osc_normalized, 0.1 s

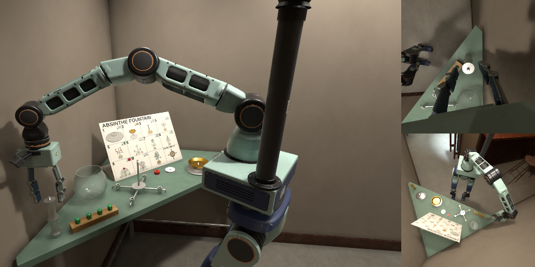R 536 408 166, 0 0 -100, 76 65 0, 60. Base. Camera -226 706 658, 50 -80 -35, -84 -54 5

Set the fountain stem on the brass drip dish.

[0.001, -0.001, -0.013, 0.000, 0.000, 0.000, 0.13, 0.000, 0.000, 0.000]
